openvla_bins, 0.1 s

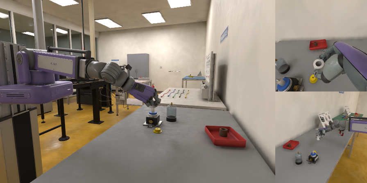R 68 49 721, 36 64 68, 85 7 -52, 26, tips 16 23 122, 24 63 123, 6 64 122, -8 29 64, -17 31 56. Base. Camera 312, -1 -99 -14

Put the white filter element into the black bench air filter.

131 125 147 128 120 127 31 128 128 128 128 128 128 128 128 128 128 128 128 128 128 128 128 128 128
